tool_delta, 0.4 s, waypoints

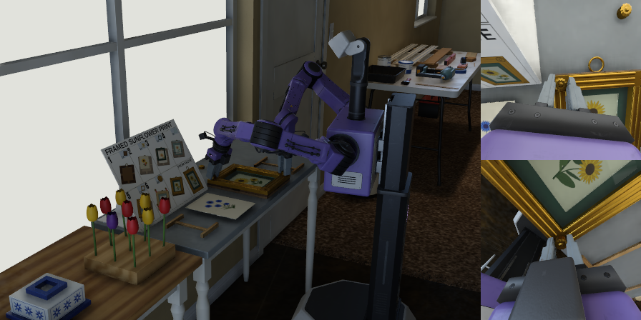R 178 834 2215, 0 100 0, -56 0 83, 24. L -105 831 2168, -26 94 23, 66 0 75, 24. Base. Camera 881, 0 34 94, 100 0 0

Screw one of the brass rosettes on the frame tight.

R500500502500500500488 L498499505503474487510 B500500500
